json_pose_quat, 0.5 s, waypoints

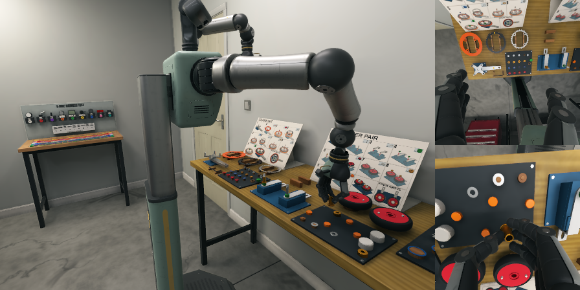R 453 -391 86, -1 8 -100, -15 99 8, 10, tips 0 -13 143, 23 8 145, 0 14 147, -23 9 145. L 430 224 529, 0 0 -100, 0 -100 0, 126, tips 0 76 145, 23 -74 147, 0 -74 147, -23 -74 147. Base. Camera -208 -980 495, 34 91 -24, 93 -36 -3
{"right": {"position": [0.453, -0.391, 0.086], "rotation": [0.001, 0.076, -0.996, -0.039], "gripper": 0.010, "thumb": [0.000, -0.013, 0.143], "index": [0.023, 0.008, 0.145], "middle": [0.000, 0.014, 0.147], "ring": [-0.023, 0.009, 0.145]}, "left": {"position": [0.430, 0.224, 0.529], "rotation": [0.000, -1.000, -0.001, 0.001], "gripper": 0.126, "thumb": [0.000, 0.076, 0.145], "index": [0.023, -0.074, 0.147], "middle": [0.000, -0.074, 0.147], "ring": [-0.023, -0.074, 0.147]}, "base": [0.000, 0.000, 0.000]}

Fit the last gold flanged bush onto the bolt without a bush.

{"right": {"position": [0.375, -0.238, 0.136], "rotation": [0.003, 0.076, -0.996, -0.041], "gripper": 0.000, "thumb": [0.000, -0.007, 0.141], "middle": [0.000, 0.004, 0.143], "ring": [-0.023, 0.008, 0.145]}, "left": {"position": [0.431, 0.225, 0.529]}}
